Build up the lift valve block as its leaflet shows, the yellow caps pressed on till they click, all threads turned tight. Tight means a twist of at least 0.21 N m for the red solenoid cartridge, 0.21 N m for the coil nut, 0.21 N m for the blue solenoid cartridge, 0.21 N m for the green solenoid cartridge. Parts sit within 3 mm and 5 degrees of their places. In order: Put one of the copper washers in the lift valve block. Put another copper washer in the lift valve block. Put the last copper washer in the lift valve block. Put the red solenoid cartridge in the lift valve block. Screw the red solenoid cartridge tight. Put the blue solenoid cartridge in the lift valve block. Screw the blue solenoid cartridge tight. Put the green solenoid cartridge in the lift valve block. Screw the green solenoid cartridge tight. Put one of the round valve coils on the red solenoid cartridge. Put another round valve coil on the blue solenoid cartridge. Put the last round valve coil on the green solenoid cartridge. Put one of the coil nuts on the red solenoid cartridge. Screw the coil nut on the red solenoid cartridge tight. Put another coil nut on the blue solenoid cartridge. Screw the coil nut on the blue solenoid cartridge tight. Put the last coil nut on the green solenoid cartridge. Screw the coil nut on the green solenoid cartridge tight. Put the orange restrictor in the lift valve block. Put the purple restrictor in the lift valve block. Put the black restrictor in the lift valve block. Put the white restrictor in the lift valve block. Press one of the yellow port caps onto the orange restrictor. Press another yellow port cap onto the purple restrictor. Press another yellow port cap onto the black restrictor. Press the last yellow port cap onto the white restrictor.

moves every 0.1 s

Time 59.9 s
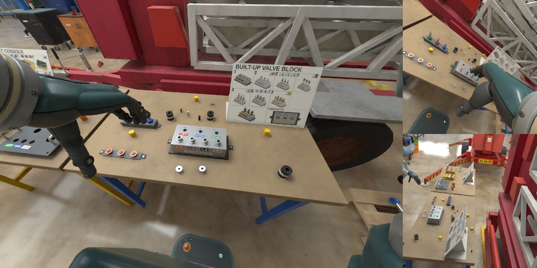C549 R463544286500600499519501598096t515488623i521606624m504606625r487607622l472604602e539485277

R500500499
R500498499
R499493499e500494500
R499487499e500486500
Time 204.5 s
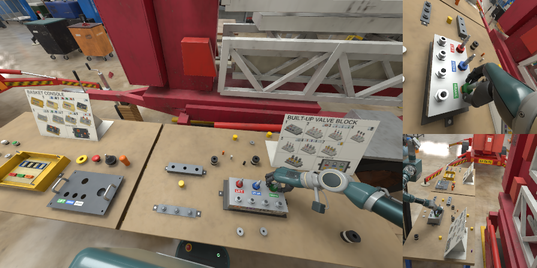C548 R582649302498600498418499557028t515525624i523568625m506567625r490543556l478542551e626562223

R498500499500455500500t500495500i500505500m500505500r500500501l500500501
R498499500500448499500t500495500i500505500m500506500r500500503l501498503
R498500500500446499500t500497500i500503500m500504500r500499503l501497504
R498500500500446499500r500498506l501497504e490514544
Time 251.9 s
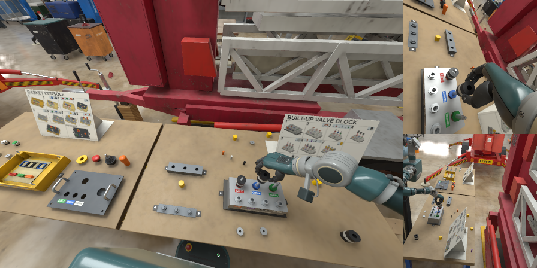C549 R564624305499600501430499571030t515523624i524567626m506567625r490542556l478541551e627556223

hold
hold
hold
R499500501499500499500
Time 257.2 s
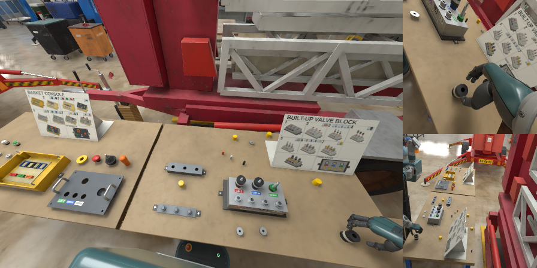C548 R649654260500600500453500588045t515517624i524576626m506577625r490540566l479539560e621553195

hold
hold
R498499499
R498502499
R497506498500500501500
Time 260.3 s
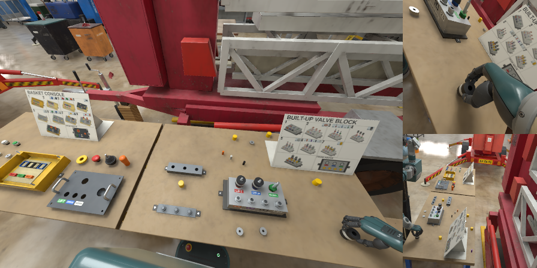C548 R646658262500600500453500588029t515524624i524566626m506569625r490542557l478541551e621554197

R463467521m500493498r499501499
R458467526500499500500
R456469527500498500500t502518496
R455471528500498500500
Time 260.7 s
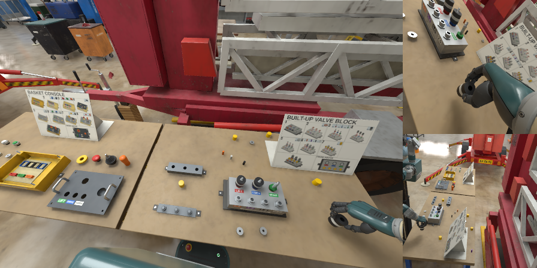C548 R630645272500600500451500587029t515524624i525566625m506569625r490543556l478541551e620550191

R454471528500498500500
R454471528
R454472528500499500500
R454473528500498501500
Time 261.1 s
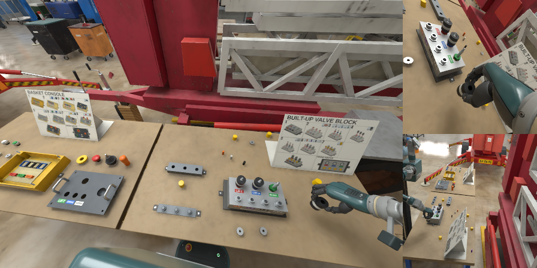C548 R611633284501600499449501586029t515524624i525566625m506569625r490543556l478541551e620547193

R453473528e506506515
R453475528500499501500
R454476528501499500500
R458482525
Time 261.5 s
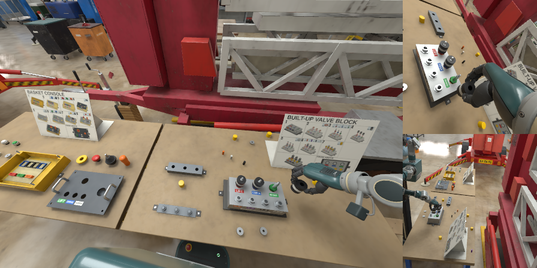C548 R592622296500600500447500585029t515524624i525566625m506569625r490543556l478541551e624549202

R465490521500499500500
R478502512
R490510504
R497509499
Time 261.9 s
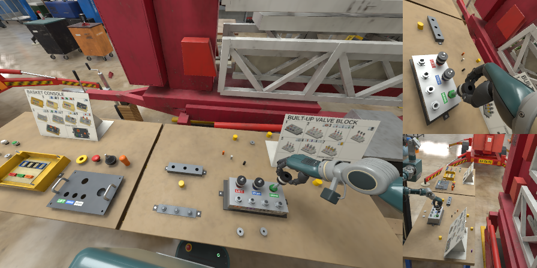C549 R582622302500600499446501584029t515524624i525567625m506569625r490543556l478541551e626552210

hold
Rt502517496m499492497
hold
hold
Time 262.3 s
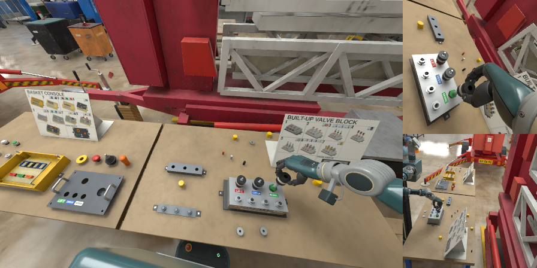C548 R582623302500600500446500584029t516524624i525566625m505569625r490543556l478541551e626552211

hold
hold
R499500498
hold
hold
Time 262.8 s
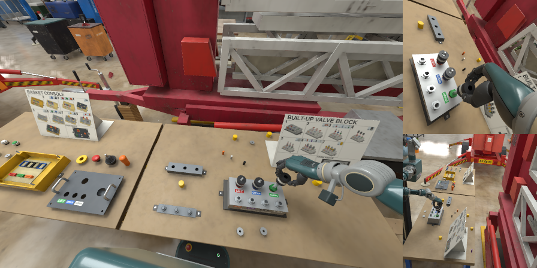C548 R582624302500600500446500584028t516524624i525566625m505569625r490543556l478541551e626552211

hold
R498501500
R497503500t500517495
R497507500
R498511499
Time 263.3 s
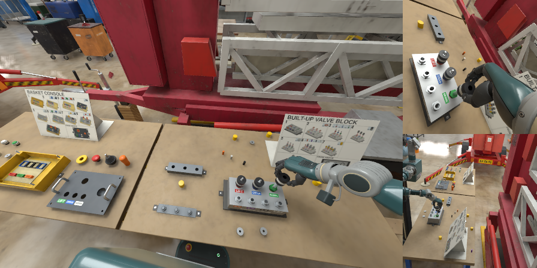C548 R582625302500600500446500584028t515524624i525566625m505569625r490543556l478541551e626552211

R499517499
R499520500
R498522499
R498521499
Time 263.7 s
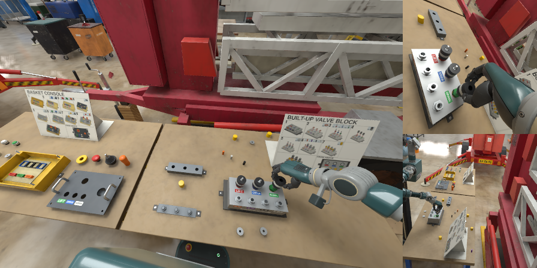C548 R582634302500600499446501584028t515524624i525566625m505569625r490543556l478541551e626554214

R498517500
R498512500
R499507500
R499504500t500513497i498494499m501494498
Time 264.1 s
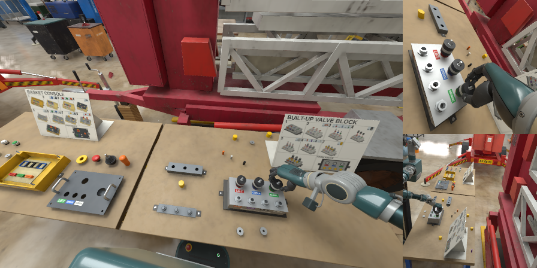C548 R582640302500600500446501584028t515524624i525566625m505569625r490543556l478541551e626556217

R499502500t500504499i499498499m500498499
R499501500t500499500i500501500m500501500
Rm499502500
Rt499499500i500502500m500503500
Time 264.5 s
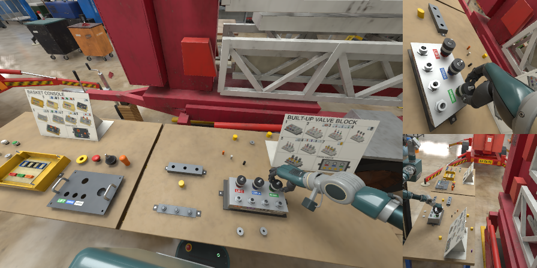C548 R582641303500600500446500584032t516522624i525567625m505570625r490543556l478541551e626556217

R498500499t499499500i500503500m500503500
R498500499t499496500i500507500m500505500r500499501l500499501
Rt499496500i500507500m500503501r501497503
Rm501502501r500498506l501498505
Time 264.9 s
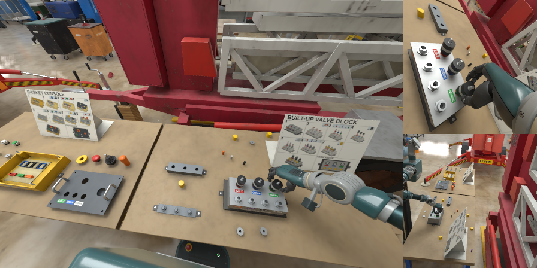C548 R582641302500600500446500584041t515518624i525574625m505575625r490541557l478541552e626556217

R498498499t500499500l501499504
R498489499t500501500i499500500r500500503
R497478501500502500500t500503500i499497500m500498500r500500505l500500505
R493464507500508500500t501506499i499498500m500497499r500500504l500500504
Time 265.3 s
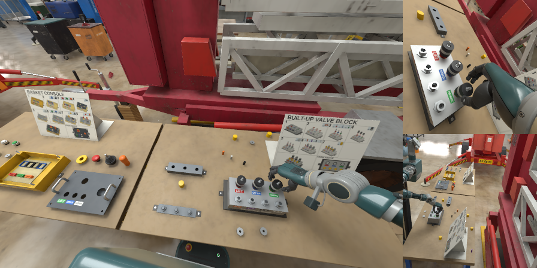C548 R582636303500600500447500585042t515518624i524575625m506575626r490540563l478539557e626555215

R488459516500515500500t500502500i500498500m500498500
R482470531500520500500t500505499i500498499m500497499
R478486543500524500500t500499500i500499500m500501500e501513547
R478502552500528501500m500501500e497517561
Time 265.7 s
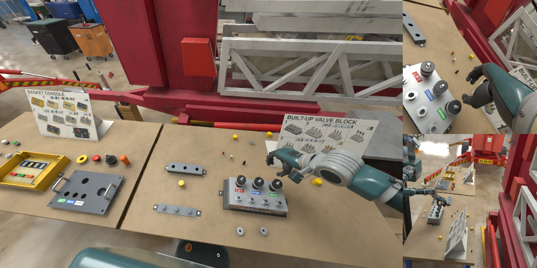C548 R575624315500600499472501596034t515523624i524572625m506572625r490540566l478540559e627557226

R481512556500532501500e491521567
R487520555500534500500e484525567
R492524554501535500500
R498528553501536500500
